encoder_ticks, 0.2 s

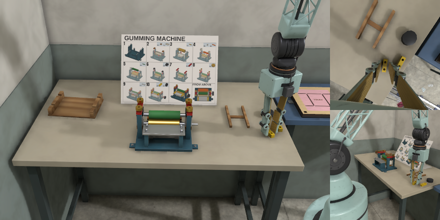R joints 85 35 130 -1 15 -17, 79 -568 851, 0 1 -100, -92 -38 0, 31. Torso joints 98. Base. Camera 468 509 1627, 1 -84 -55, -100 -2 1
3015,2445,3530,2041,2221,1854,31,98,0,0,2048

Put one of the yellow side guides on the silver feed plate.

3015,2451,3534,2041,2205,1855,8,98,0,0,2048
